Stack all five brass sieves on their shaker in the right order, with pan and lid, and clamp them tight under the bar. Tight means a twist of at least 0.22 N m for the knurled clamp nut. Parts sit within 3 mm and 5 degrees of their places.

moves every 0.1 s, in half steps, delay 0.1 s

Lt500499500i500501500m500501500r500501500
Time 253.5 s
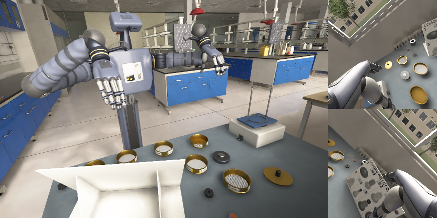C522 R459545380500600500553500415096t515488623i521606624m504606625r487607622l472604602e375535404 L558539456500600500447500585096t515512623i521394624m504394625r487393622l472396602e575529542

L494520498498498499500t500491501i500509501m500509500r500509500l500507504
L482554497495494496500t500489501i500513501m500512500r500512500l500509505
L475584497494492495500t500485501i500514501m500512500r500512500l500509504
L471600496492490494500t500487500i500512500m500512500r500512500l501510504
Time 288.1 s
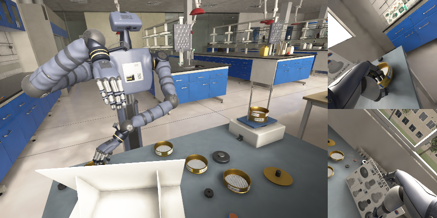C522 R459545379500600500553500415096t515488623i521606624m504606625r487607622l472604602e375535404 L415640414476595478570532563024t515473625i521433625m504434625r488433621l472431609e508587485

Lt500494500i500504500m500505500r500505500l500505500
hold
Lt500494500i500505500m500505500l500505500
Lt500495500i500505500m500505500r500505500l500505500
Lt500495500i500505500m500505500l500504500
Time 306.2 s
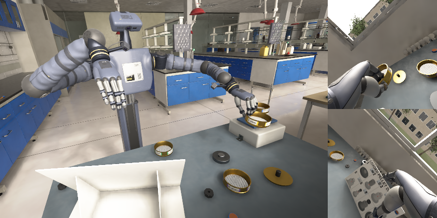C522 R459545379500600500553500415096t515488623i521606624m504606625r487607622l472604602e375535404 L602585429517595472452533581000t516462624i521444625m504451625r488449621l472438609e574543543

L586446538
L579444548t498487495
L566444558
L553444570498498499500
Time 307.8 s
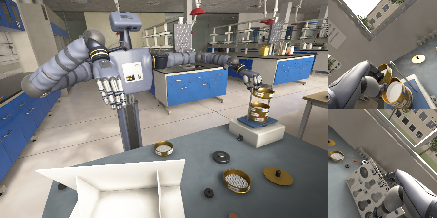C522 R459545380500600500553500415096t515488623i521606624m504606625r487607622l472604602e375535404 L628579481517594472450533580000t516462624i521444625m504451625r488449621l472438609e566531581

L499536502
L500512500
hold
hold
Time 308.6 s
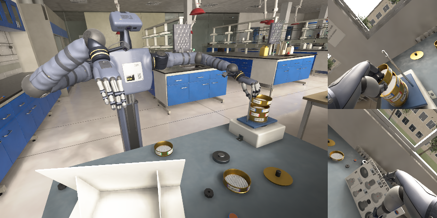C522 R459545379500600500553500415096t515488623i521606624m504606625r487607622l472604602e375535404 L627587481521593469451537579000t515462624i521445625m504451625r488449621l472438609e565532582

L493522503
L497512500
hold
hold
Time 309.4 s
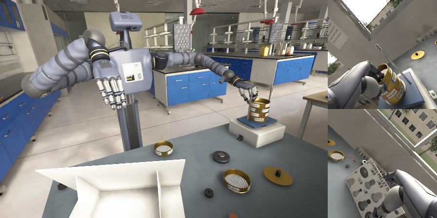C522 R459545380500600500553500415096t515488623i521606624m504606625r487607622l472604602e375535404 L626591482524591466452542577000t515462624i521444625m504451625r488448621l472438609e565532582

L500502500t500502500i500498500m500498500r500498500l500497500
Lt500503500i500497500m500497500r500496500l500496500
Lt499504500i500496500m500496500r500495500l500495500
Lt499511500i500489500m500486500r500488500l500491500
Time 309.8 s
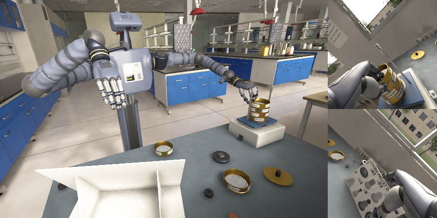C522 R459545380500600500553500415096t515488623i521606624m504606625r487607622l472604602e375535404 L626591482524591466452542577005t516465624i521442625m504448625r488445621l472434609e565532582

Lt499508500i500492500m500486500r500490500l500495500
Lt500505500i500495500r500492500l500499500
Ll500503500
L500494500
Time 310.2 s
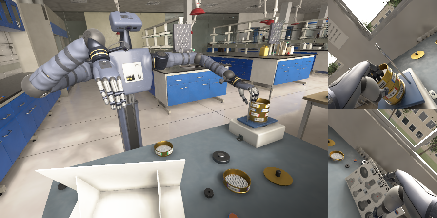C522 R459545380500600500553500415096t515488623i521606624m504606625r487607622l472604602e375535404 L626591482524591466452542577024t515473624i521433625m504434625r488434621l472429609e565532582

L500472500r500499500
L497450500
L485452497500502500500
L470468493502504501500
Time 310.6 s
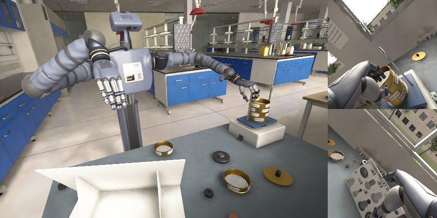C522 R459545379500600500553500415096t515488623i521606624m504606625r487607622l472604602e375535404 L626584481524591465452542577024t515473624i521433625m504434625r488433621l472431609e564531584

L451492489502506501500
L433508486502508501500
L414526482500508503500
L402534478502508501500
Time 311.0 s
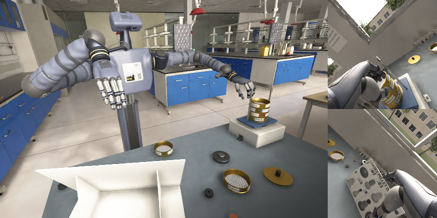C522 R459545379500600500553500415096t515488623i521606624m504606625r487607622l472604602e375535404 L614584479522591466456541580024t515473624i521433625m504434625r488433621l472431609e563529586

L396540476502510501500
L394540475502510501500
L397542475502508504500
L398542473502508504500
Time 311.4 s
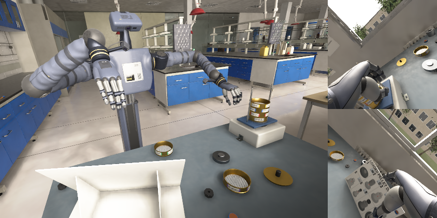C522 R459545380500600500553500415096t515488623i521606624m504606625r487607622l472604602e375535404 L592592474519592465461539583024t515473624i521433625m504434625r488433621l472431609e563530585

L398542473502508501500
L398540473502506501500
L398538473502504501500e523526455
L397536472502504501500
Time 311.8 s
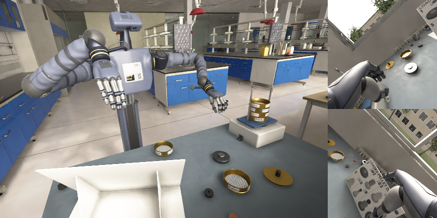C522 R459545380500600500553500415096t515488623i521606624m504606625r487607622l472604602e375535404 L570601469516593466464538585024t515473624i521433625m504434625r488433621l472431609e567535578

L397532472502506501500
L394534475503506502500
L394530472503506502500
L393526474504506501500
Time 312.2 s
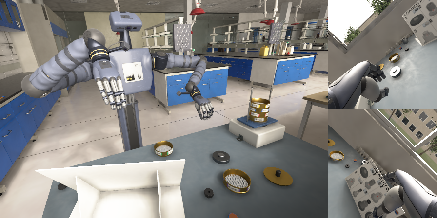C522 R459545380500600500553500415096t515488623i521606624m504606625r487607622l472604602e375535404 L545609462514593466467536587024t515473624i521433625m504434625r488433621l472431609e571545564

L392524476503506500500e505558415
L392520478502508501500e496558413
L391518480502508501500e487562409
L391518480502508501500e477566409
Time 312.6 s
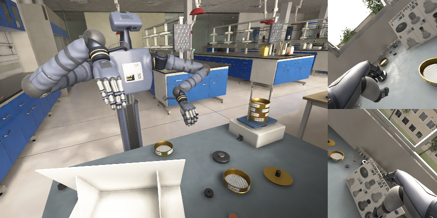C522 R459545379500600500553500415096t515488623i521606624m504606625r487607622l472604602e375535404 L525613458512594467471535589024t515473624i521433625m504434625r488433621l472431609e570558546

L391520480502510501500e467568409
L393522481502510501500e459566413
L396526484502510501500e452564420
L406528486502508501500e449558431
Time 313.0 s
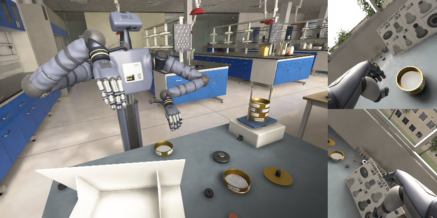C522 R459545379500600500553500415096t515488623i521606624m504606625r487607622l472604602e375535404 L501617454509594468477533591024t515473624i521433625m504434625r488433621l472431609e562572527

L428534490502506501500
L450536494502506501500
L475526497
L493510500
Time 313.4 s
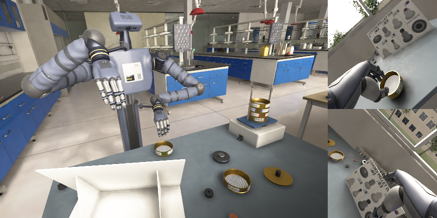C522 R459545379500600500553500415096t515488623i521606624m504606625r487607622l472604602e375535404 L487624452507595469481532593024t515473624i521433625m504434625r488433621l472431609e554580520

hold
hold
hold
L502522501
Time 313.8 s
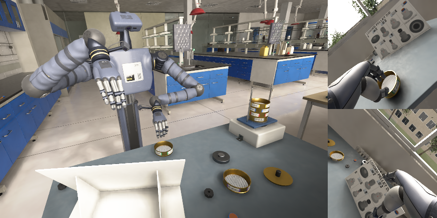C522 R459545379500600500553500415096t515488623i521606624m504606625r487607622l472604602e375535404 L487625452507595469481532593024t515473624i521433625m504434625r488433621l472431609e554580520

L503546500498498499500
L503556500e490514507
L500552500e492510504
L500542500e494510505
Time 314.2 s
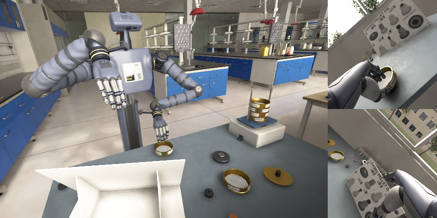C522 R459545380500600500553500415096t515488623i521606624m504606625r487607622l472604602e375535404 L487635452507594468480533592024t515473624i521433625m504434625r488433621l472431609e552583522

L499530502e495508504
L499516502e498504503
hold
hold
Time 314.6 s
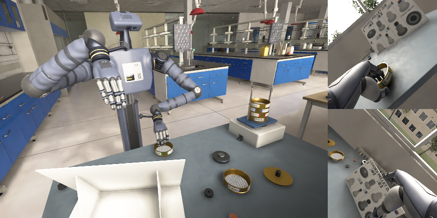C522 R459545379500600500553500415096t515488623i521606624m504606625r487607622l472604602e375535404 L487639452507594468480533592024t515473624i521433625m504434625r488433621l472431609e551584523

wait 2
Lt500497500i500504500m500503500r500504500l501504500
Lm500504500r500505500l501505500
Lt500497500i500505500m500504500r500505500l500505500
Lt500497500i500505500m500504500r500505500l500504500
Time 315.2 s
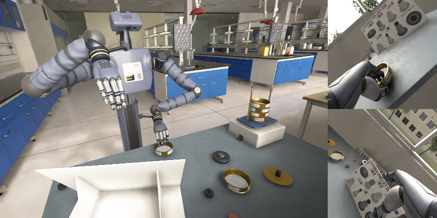C522 R459545379500600500553500415096t515488623i521606624m504606625r487607622l472604602e375535404 L487639452507594468480533592018t515470624i521437625m504437625r488438622l473436609e551584523

Li500505500m500504500r500505500l500504500
Lt500497500i500505500m500504500r500505500l500505500
Lt500497500i500505500m500504500r500505500l500505500
Lt500497500i500505500m500504500r500505500l500499500
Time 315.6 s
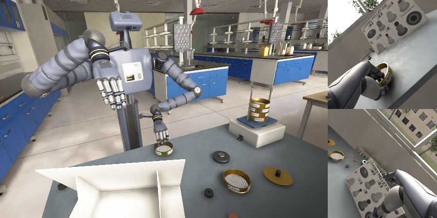C522 R459545379500600500553500415096t515488623i521606624m504606625r487607622l472604602e375535404 L487639452507594468480533592009t515467624i521443625m504442625r488443622l472440609e551584523

Lt500497500i500505500m500505500r500505500
Lt500497500m500505500r500504500
Lt500501500i500501499m500505500
Lt500497499i499504498m500500499r500504500
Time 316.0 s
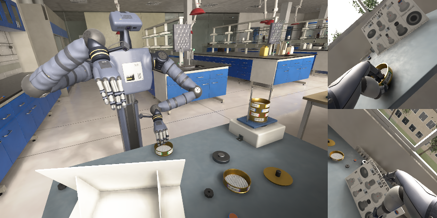C522 R459545379500600500553500415096t515488623i521606624m504606625r487607622l472604602e375535404 L487639452507594468480533592004t515466624i522445626m504448625r487448622l472438609e551584523

Lt501490497i499507497m500500499
Lt501483495i499510497m501501499l500501500
L500496500t501489497i500507498m501500500r501503498
L500472500m500501500r501504498
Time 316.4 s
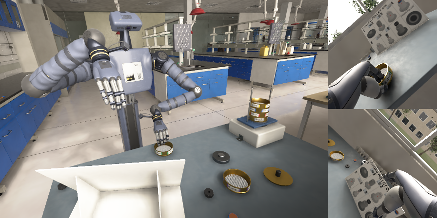C522 R459545379500600500553500415096t515488623i521606624m504606625r487607622l472604602e375535404 L487639452507594468480533592001t516464624i521446626m504449624r487449623l472439609e551584523

L501446498t500490497i499508497
L500436500r500503498e515480489
L500440500e514480488
L500462500t500488496i499509497e507488493
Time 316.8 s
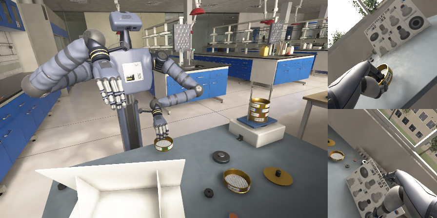C522 R459545379500600500553500415096t515488623i521606624m504606625r487607622l472604602e375535404 L487627452507594468480533592002t516464624i521446626m504449624r487450622l472439609e554580521

Lt500486495i499510496m500501499e502496497
Lt501485494i499511496l500501500
hold
L503496500
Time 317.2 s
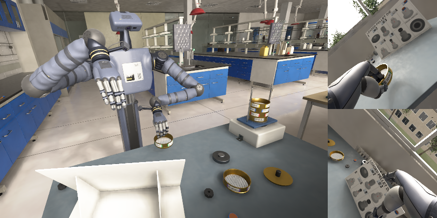C522 R459545379500600500553500415096t515488623i521606624m504606625r487607622l472604602e375535404 L487626452507595468480533592001t515463624i520446626m504449623r487450622l472440609e554580521

L518472496500498500500t501486495
L540448492500494500500
L564434487498490499500
L581432484498488499500e545442523
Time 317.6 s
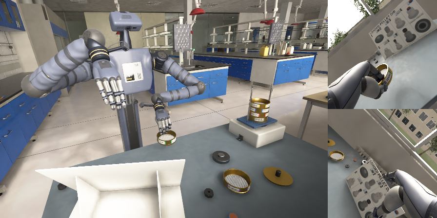C522 R459545379500600500553500415096t515488623i521606624m504606625r487607622l472604602e375535404 L495617450509594468477533592001t515464624i520446626m504450623r487450622l472440609e559574523

L588434485500488500500e546434529
L589434486500488500500e543434536
L590434489500488500500e538434543
L591434490498488499500e533436546
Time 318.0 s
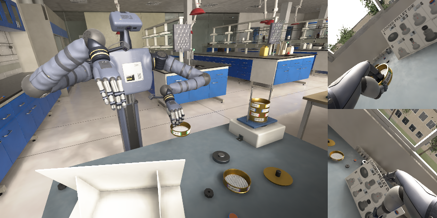C522 R459545379500600500553500415096t515488623i521606624m504606625r487607622l472604602e375535404 L517601447511595470467532589001t515464624i520446626m504450623r487450622l472440609e568560530

L589434493498490499500e527438552
L588432497500490500500e522440555
L588430502500492500500e516438556
L585428505498492499500
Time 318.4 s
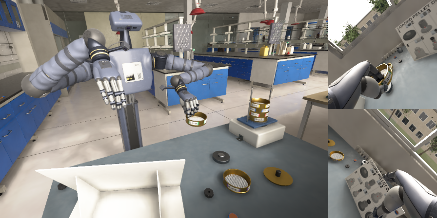C522 R459545379500600500553500415096t515488623i521606624m504606625r487607622l472604602e375535404 L534589446513595470462532587001t515464624i520446626m504450623r487450622l472440609e573547542

L583426508498494499500
L581424514500496500500t500486495l499501500
L580422519
L578422522498498499500
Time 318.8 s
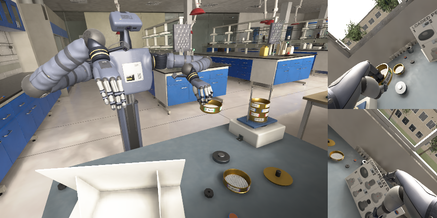C522 R459545379500600500553500415096t515488623i521606624m504606625r487607622l472604602e375535404 L551573449514595471460532585001t515464623i520446626m504450623r487450622l471440609e574537556

L577424526498498499500
L576426531
L577426534
L577428536
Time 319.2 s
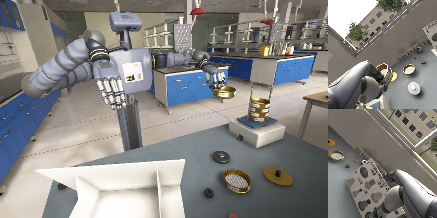C522 R459545379500600500553500415096t515488623i521606624m504606625r487607622l472604602e375535404 L568557455514594470459533585001t515464624i520446626m504450623r487450622l471440609e571531568

L581432539500498500500
L583436538
L587440541500496500500t499486495i500511496l500502500
L588446542
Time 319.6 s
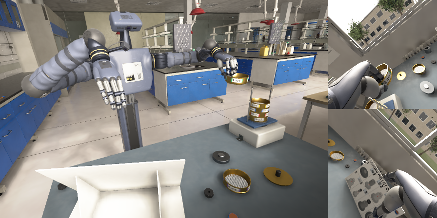C522 R459545380500600500553500415096t515488623i521606624m504606625r487607622l472604602e375535404 L586543463514595471458532584001t515464624i520446626m504450623r487450622l471440609e568529575

L591454541498496499500
L592464540498494499500
L588482539501494498500
L582498537501494498500
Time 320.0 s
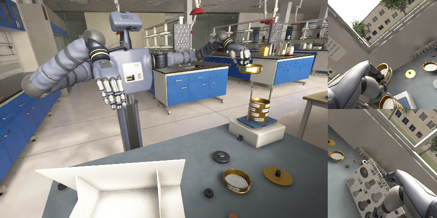C522 R459545380500600500553500415096t515488623i521606624m504606625r487607622l472604602e375535404 L605536472515595471455533583001t515464624i520447626m504450623r487450621l471441609e567528578

L574516531
L564532527498494499500
L552552523
L545566520500496500500
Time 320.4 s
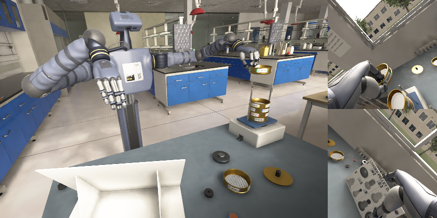C522 R459545380500600500553500415096t515488623i521606624m504606625r487607622l472604602e375535404 L620543478516594472452533581001t515464624i520447626m504450623r487450621l471441609e566529580

L537584517500496500500
L529598511
L519606509500498497500
L513604507
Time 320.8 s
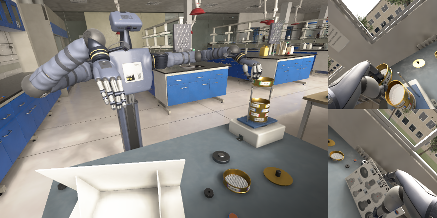C522 R459545379500600500553500415096t515488623i521606624m504606625r487607622l472604602e375535404 L626563480517595472450533580001t515464624i520447626m504450623r487450621l471441609e565530582

L505588504
L502566501
L500536500
hold
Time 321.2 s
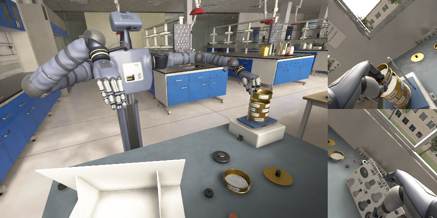C522 R459545379500600500553500415096t515488623i521606624m504606625r487607622l472604602e375535404 L627578481517594472450533580001t515464624i520447626m504450623r487450621l471441609e566531581

L497498500
L497498500
hold
hold
L499512502497500500500
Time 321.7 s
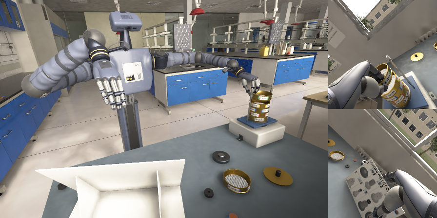C522 R459545380500600500553500415096t515488623i521606624m504606625r487607622l472604602e375535404 L627578481518594472450533580001t515464624i520447626m504450623r487450621l471441609e566531581

L495526504496500499500
L495528504
L499518502
L500510500
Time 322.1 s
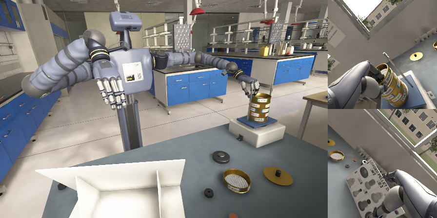C522 R459545380500600500553500415096t515488623i521606624m504606625r487607622l472604602e375535404 L627583481518594470450535580001t515464624i520447626m504450623r487450621l471441609e565531582

hold
Lt498486495i500510496r501501500l500502500
hold
hold
L500502500t499493498i500505498r500501499l500501500
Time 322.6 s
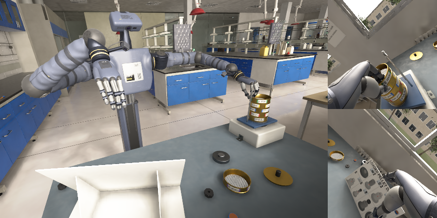C522 R459545380500600500553500415096t515488623i521606624m504606625r487607622l472604602e375535404 L627584481518594470450535580001t515464624i521446626m504450623r488450622l472441610e565531582

Lt500499500i499500500r499500500l499500500
Lt500501500i499498500m500498500r499498500l500498500
Lt500502500i499497500m500497500r500497500l500497500
Lt500504500i500496500m500495501r500495500l499495500
Lt500508500i500488500m500489501r500488500l499493500
Lt500509500m500488501r501491499l500492499
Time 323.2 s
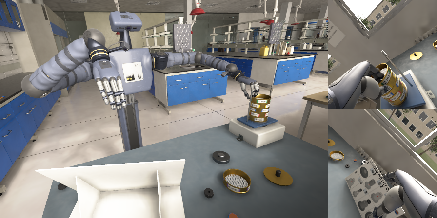C522 R459545380500600500553500415096t515488623i521606624m504606625r487607622l472604602e375535404 L627584481518594470450535580012t515469624i520441626m504444624r487444622l471436610e566532581

Lt500504500i500493499r500490500l501495499
Lm500495501r500494500
Li501500500
L500484500
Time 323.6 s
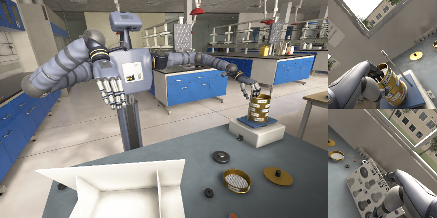C522 R459545380500600500553500415096t515488623i521606624m504606625r487607622l472604602e375535404 L627584481518594470450535580024t515473624i521434625m504434625r487434622l472431609e566532581

L500460500
L493446500
L480450498
L464464491
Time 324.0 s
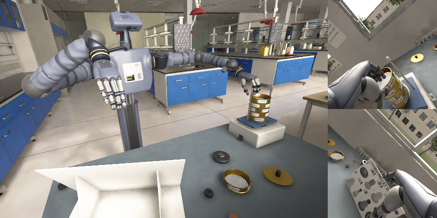C522 R459545380500600500553500415096t515488623i521606624m504606625r487607622l472604602e375535404 L625575481518594470450535580024t515473624i521434626m504434625r487433622l472431609e565530583

L447482484
L429498475
L411510465502500501500
L404520455
